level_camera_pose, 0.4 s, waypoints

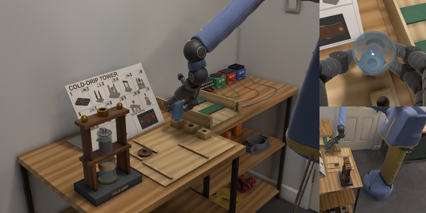R 66 675 1569, -28 77 58, 90 0 44, 54, tips 0 -39 177, 15 38 178, -15 38 178. Camera 1560, -1 39 92, 100 2 0
R516669642472577558590500544054t500500500i500500500m500500500

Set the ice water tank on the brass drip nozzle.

R516668642472577558590500544035t500518495i500486497m500487497
